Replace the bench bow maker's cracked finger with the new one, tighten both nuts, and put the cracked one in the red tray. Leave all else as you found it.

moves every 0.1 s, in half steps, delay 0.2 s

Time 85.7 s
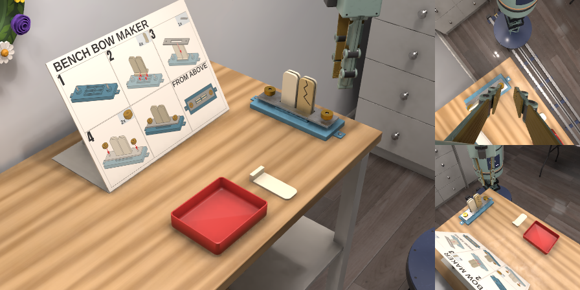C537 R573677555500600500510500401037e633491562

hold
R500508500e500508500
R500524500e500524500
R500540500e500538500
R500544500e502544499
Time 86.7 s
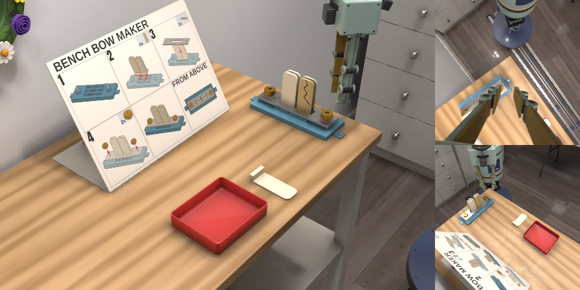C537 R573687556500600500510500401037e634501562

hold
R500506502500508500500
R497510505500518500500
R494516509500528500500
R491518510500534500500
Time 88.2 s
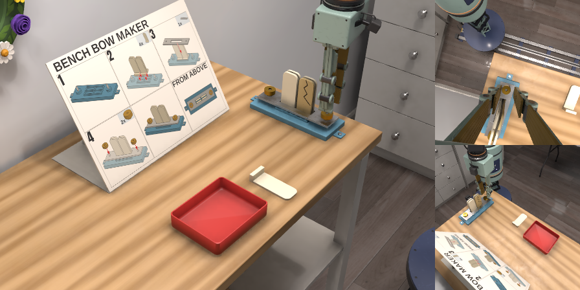C537 R569697561500600500446500416037e623507564

R497530503
R500534500
R500524502
R500508500500500500500
hold
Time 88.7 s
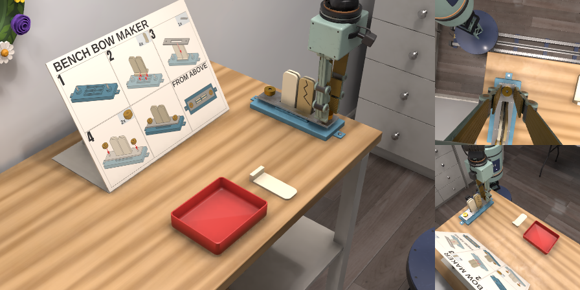C537 R568705562500600500436500423037e616512565

hold
R524500494
R545498484
R527498474
R491498477
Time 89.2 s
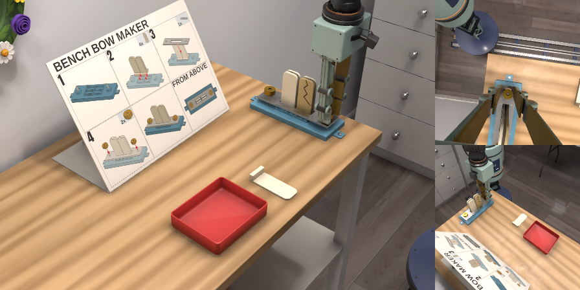C537 R572705561500600500436500423038e617511564

R450500512
R432500549
R453500556
R500502535
R550500490
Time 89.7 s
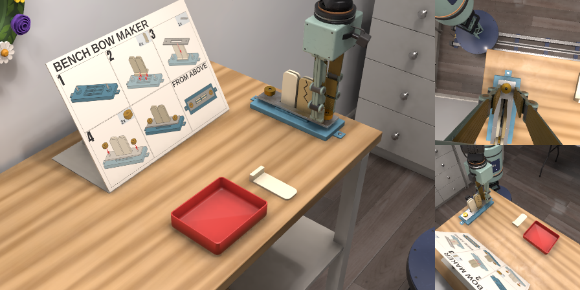C537 R564705564501600500436501423038e615513565

R569500453
R551500445
R504500466
R451500508
R433500547
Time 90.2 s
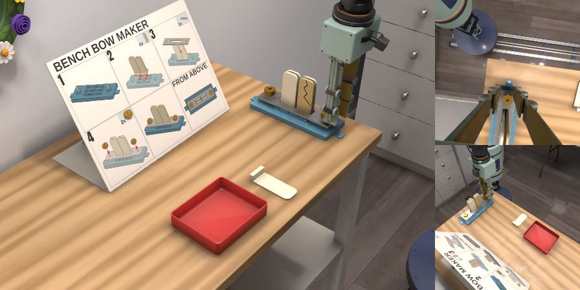C537 R572705558498600500436499423037e618511562

R453500558
R500500535
R550498490
R569500453
R551500445
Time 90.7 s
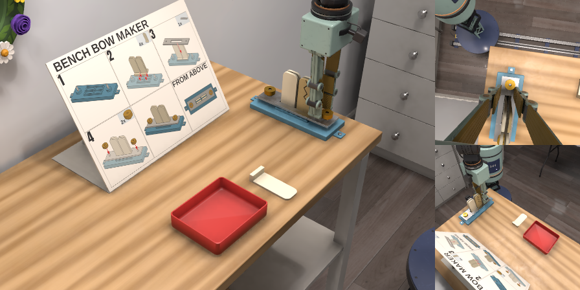C537 R565704567501600499436500423039e614513568

R502500466
R450500510
R432500549
R453500556
R500500533
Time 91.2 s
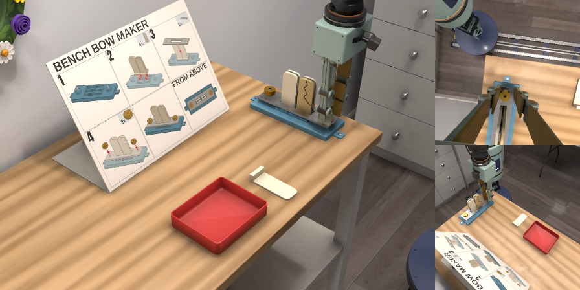C537 R566704563501600501436501423038e615513565

R552500490
R569500453
R551500445
R504498466
R450500510
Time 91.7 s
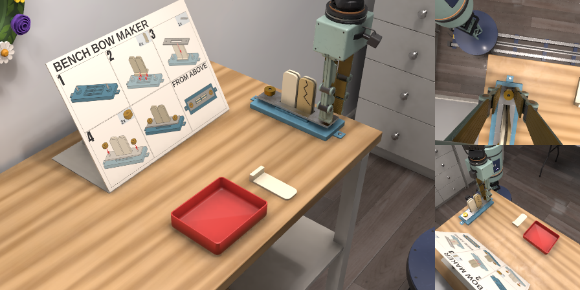C537 R573704559499600500436499423037e618510563

R432500549
R453500556
R500502533
R552500490
R569500453
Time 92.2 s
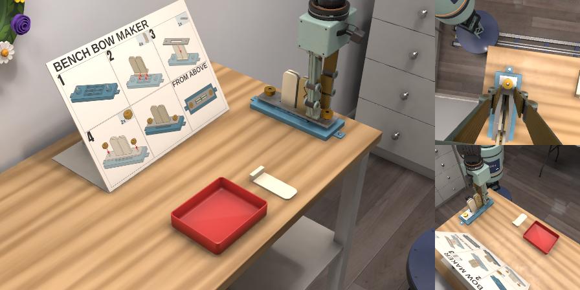C537 R564704566502600499436501423037e614513567

R551500445
R504500466
R450502510
R433500547
R451500556
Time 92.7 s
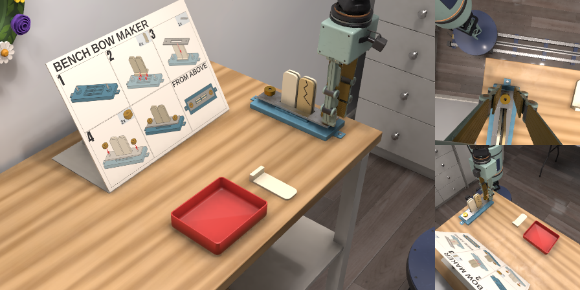C537 R571704558499600501436500423038e618510562

R500500535
R550500490
R569500453
R553500445
R502500466
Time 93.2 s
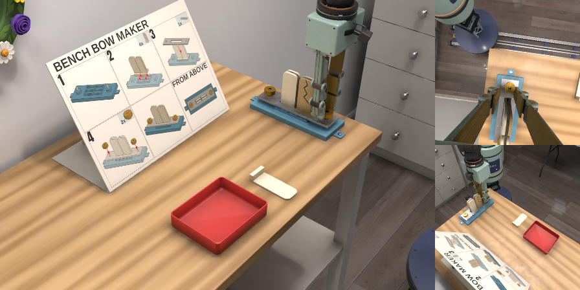C537 R569704564499600499435499424039e616512568

R451500508
R433500547
R451500558
R500500535
R550500490
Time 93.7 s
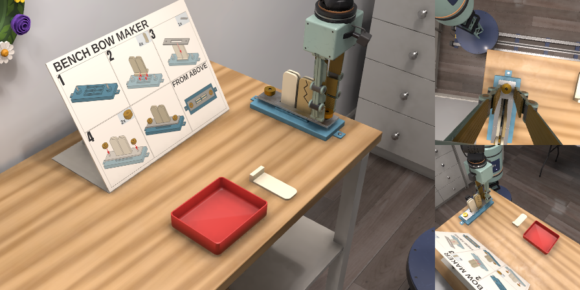C537 R564704566502600500436501423037e614513567

R570500451
R553500443
R504500466
R450500510
R433500547
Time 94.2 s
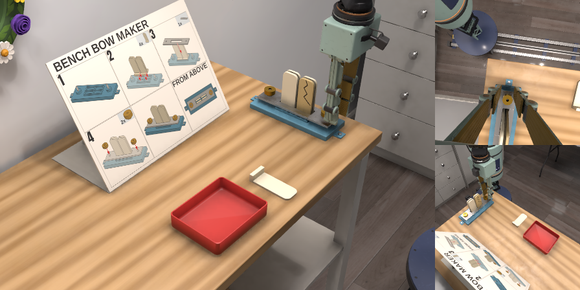C537 R573704558498600500436499423037e619510563

R453500556
R500500535
R550500490
R570500451
R551500443
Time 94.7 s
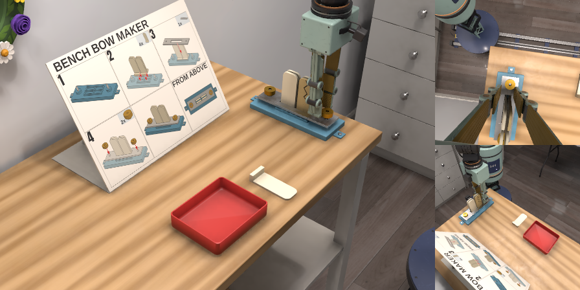C537 R566704567501600499436500423039e615513568

R502500466
R450500510
R430500549
R455500557
R502500533
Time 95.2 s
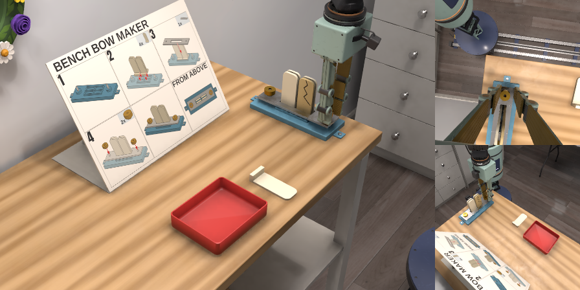C537 R566704563501600501436501423038e615512565

R552498490
R567500453
R547500444
R507500465
R475502502
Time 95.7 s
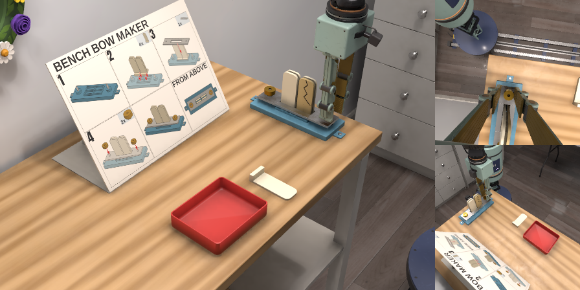C537 R573703559499600500436499423037e619510563

R472500530499506498500
R482498531498534500500
R493500511500564500500
R498500500502566500500
R498500500502536500500
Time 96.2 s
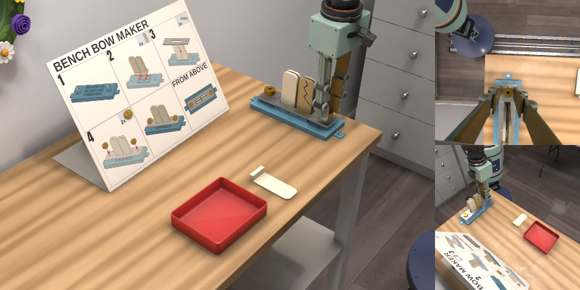C537 R569703562500600500419500441037e617511565

R500498500500510500500
hold
hold
R502500500500468500483
R500500500500434500500
